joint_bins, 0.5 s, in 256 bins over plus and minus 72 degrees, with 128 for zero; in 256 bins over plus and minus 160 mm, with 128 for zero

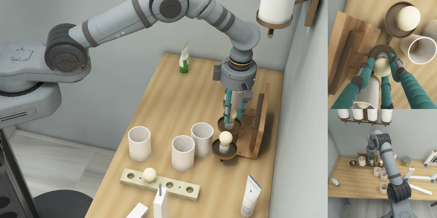R joints 26 -11 57 72 -17 60 -152, 645 -195 121, -1 0 -100, -86 -51 1, 37. Torso joints 801. Camera 120 -940 1010, 26 67 -70, 93 -37 0

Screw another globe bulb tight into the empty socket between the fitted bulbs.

119 141 128 129 129 127 217 68 128
